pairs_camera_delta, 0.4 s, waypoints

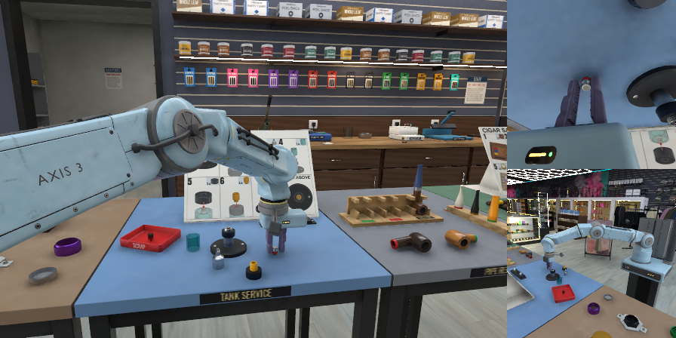R 44 185 721, -2 98 21, -98 2 -19, 18. Camera 348, 1 -98 -20

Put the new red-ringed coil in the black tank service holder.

position x=+1 y=-3 z=-1 rotation rx=+0.0 ry=+0.0 rz=-0.1 grip=-8
